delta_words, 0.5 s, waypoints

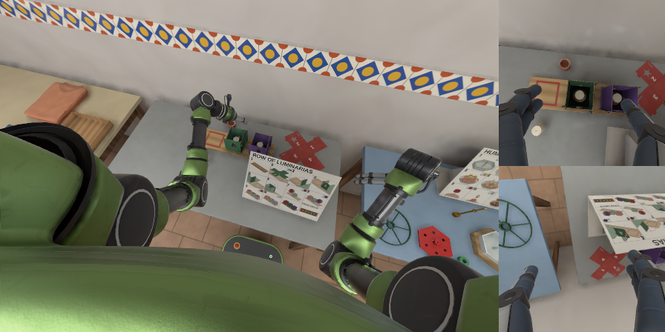R 489 681 254, -13 97 21, -94 -19 27, 126, tips 0 -75 145, 12 74 147, -12 74 146. L -85 735 627, 13 87 48, 96 0 -27, 116, tips 0 67 145, 12 -66 146, -12 -66 147. Base. Camera 1018, 0 90 44, 100 0 0

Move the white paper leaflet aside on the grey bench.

R right 1 tipaway 0t500500500i500500500m500500500 L right 1 up 1 open 1t500501500i500500500m500500500 B468530497
